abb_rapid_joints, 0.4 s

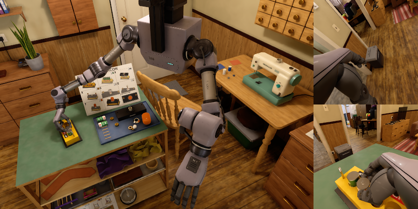R joints 23 40 44 93 -66 -35, 495 -488 67, -1 65 -76, 100 2 0, 26, tips 14 25 124, 22 66 126, 5 66 125, -12 43 55, -28 40 51. L joints 41 28 99 29 -102 4, 592 424 394, 0 0 -100, -100 0 0, 96, tips 15 12 123, 26 -105 124, 5 -106 125, -16 -106 122, -40 -102 103. Torso joints 659. Base. Camera 917 576 1050, -61 -46 -65, -56 82 -5
T_ROB_R: MoveAbsJ [22.9,40.1,44.0,92.7,-66.0,-34.6], vmax, fine, tool0;
T_ROB_R: g_MoveTo 25.9;
T_ROB_R: Set_thumb [14.4,25.4,124.4];
T_ROB_R: Set_index [22.2,66.2,126.1];
T_ROB_R: Set_middle [5.0,66.5,124.8];
T_ROB_R: Set_ring [-11.8,43.2,55.4];
T_ROB_R: Set_little [-27.7,39.9,51.0];
T_ROB_L: MoveAbsJ [40.6,28.3,99.2,28.9,-101.7,4.4], vmax, fine, tool0;
T_ROB_L: g_MoveTo 96.0;
T_ROB_L: Set_thumb [15.0,12.0,123.1];
T_ROB_L: Set_index [25.9,-105.4,124.4];
T_ROB_L: Set_middle [5.0,-106.2,125.3];
T_ROB_L: Set_ring [-16.1,-106.3,121.7];
T_ROB_L: Set_little [-39.7,-102.0,103.2];
Set_torso [659.2];
Set_base [0.0,0.0,0.0];

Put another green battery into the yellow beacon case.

T_ROB_R: MoveAbsJ [23.0,40.1,44.0,92.1,-66.1,-34.1], vmax, fine, tool0;
T_ROB_R: g_MoveTo 2.6;
T_ROB_R: Set_thumb [16.5,36.9,121.9];
T_ROB_R: Set_index [21.6,58.6,124.1];
T_ROB_R: Set_middle [5.0,61.9,123.2];
T_ROB_R: Set_ring [-11.7,43.3,55.3];
T_ROB_R: Set_little [-27.5,40.0,51.0];
Set_base [0.0,-0.2,0.0];
